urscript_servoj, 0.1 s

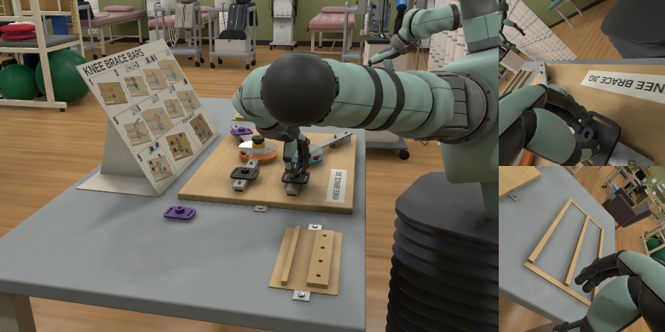R joints 84 121 -63 136 103 -55 52, 450 -338 117, 0 0 -100, 98 17 0, 50, tips 13 8 104, 20 70 105, 5 70 105. L joints 90 102 -80 131 146 -58 -42, 385 225 45, -5 -3 -100, 1 100 -3, 18, tips 13 -28 104, 20 -59 105, 5 -58 105. Torso joints 118. Base. Camera -96 1025 432, 56 -74 -37, -80 -60 -1
servoj([1.4677, 2.1160, -1.1042, 2.3691, 1.8003, -0.9643, 0.9006]) # right
rq_move(98) # right
set_thumb([0.013, 0.008, 0.104]) # right
set_index([0.020, 0.070, 0.105]) # right
set_middle([0.005, 0.070, 0.105]) # right
servoj([1.5746, 1.7809, -1.3904, 2.2894, 2.5504, -1.0131, -0.7384]) # left
rq_move(199) # left
set_thumb([0.013, -0.028, 0.104]) # left
set_index([0.020, -0.059, 0.105]) # left
set_middle([0.005, -0.058, 0.105]) # left
set_torso([0.118])
set_base([0.000, 0.000, 0.0000])

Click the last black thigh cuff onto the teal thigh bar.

servoj([1.4674, 2.1151, -1.1043, 2.3687, 1.7996, -0.9645, 0.9011]) # right
servoj([1.5737, 1.7803, -1.3908, 2.2886, 2.5503, -1.0124, -0.7400]) # left
rq_move(186) # left
set_thumb([0.013, -0.024, 0.104]) # left
set_index([0.020, -0.058, 0.105]) # left
set_middle([0.005, -0.060, 0.105]) # left
set_base([0.000, 0.000, -0.0001])
